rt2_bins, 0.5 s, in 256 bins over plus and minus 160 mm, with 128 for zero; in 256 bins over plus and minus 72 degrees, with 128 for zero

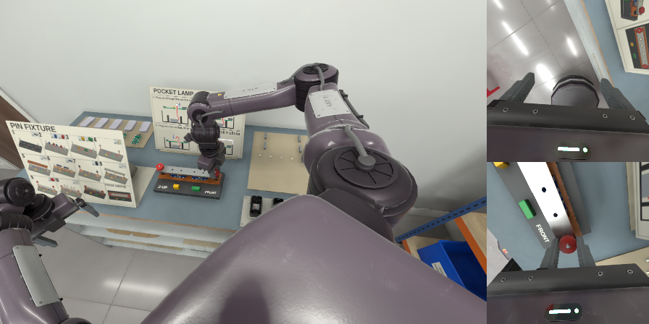R 455 -303 90, 0 0 -100, 29 -96 0, 28. L 621 128 107, 0 0 -100, 0 -100 0, 110. Base. Head -49 52. Camera 105 -60 679, 40 -47 -79, -76 -65 0

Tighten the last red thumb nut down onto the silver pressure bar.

0 128 128 128 128 128 118 212 128 128 128 128 128 128 0 128 128 128 128 128
